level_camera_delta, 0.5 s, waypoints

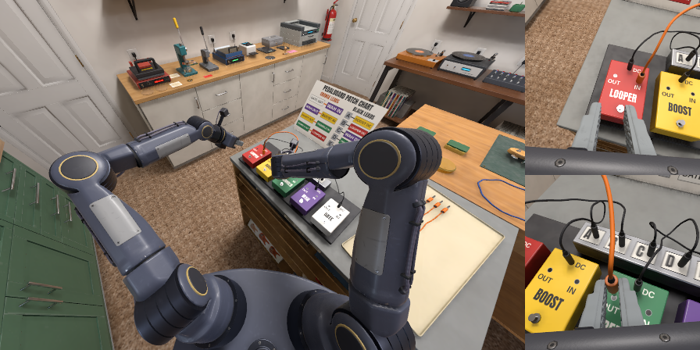R 120 564 526, 26 70 66, 93 0 -37, 13. L -110 508 620, 45 71 54, 77 0 -64, 25. Base. Camera 688, 0 77 64, 100 0 0

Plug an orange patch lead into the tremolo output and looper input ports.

R498507499500500500487 L500500500500500500500 B500500500
